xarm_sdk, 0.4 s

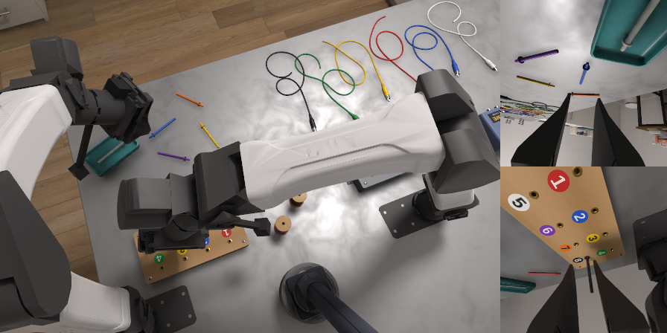R 166 166 73, 11 48 -87, -97 23 1, 24. L 406 187 61, 25 -58 -77, 92 39 0, 30. Camera 29 104 667, 34 -14 -93, -36 -93 1
right.set_servo_cartesian([166.3, 166.4, 73.2, 179.7, 29.2, -103.5])
right.set_gripper_position(270)
left.set_servo_cartesian([406.4, 187.1, 61.1, 179.8, 39.3, 112.6])
left.set_gripper_position(345)

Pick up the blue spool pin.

right.set_servo_cartesian([162.2, 148.6, 72.5, 179.7, 28.9, -103.5])
left.set_servo_cartesian([406.1, 184.0, 58.4, 180.3, 39.0, 112.9])
left.set_gripper_position(344)
